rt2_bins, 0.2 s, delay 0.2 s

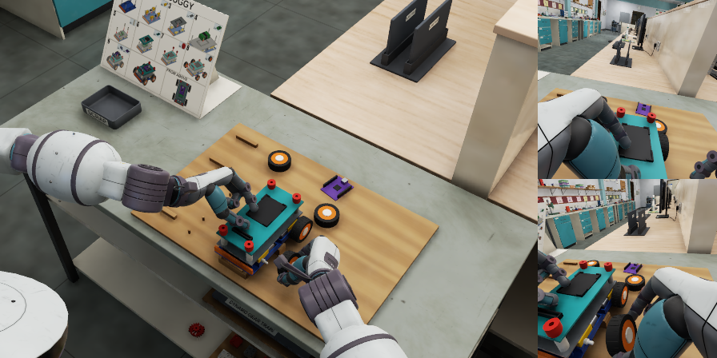R 740 -121 840, 1 59 -81, 100 4 3, 33, tips 21 21 153, 21 94 154, 9 55 79. L 763 25 887, 23 -62 -75, -95 -32 -3, 15, tips 22 -33 153, 23 -83 155, 9 -54 93. Base. Camera 111 -545 1905, 54 42 -72, 61 -79 0

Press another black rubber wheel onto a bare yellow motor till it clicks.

0 125 132 123 144 131 126 217 128 128 128 128 128 128 128 128 128 128 128 128 128 128 128 212 128 128 128 128 128 128 128 128 128 128 128 128
